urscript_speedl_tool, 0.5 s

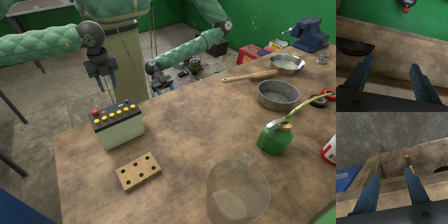R -263 444 612, 1 100 0, 88 -1 48, 40. L -19 612 728, 44 37 -82, 88 0 47, 60. Base. Camera 1396, -3 70 71, 100 5 0

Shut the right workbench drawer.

speedl(in_tool([-0.002, 0.000, 0.001, 0.00, 0.00, 0.00]), a=5) # right
rq_move(160) # right
speedl(in_tool([0.002, -0.001, -0.010, 0.00, 0.00, 0.00]), a=5) # left
rq_move(117) # left
set_base([0.000, 0.000, 0.000])
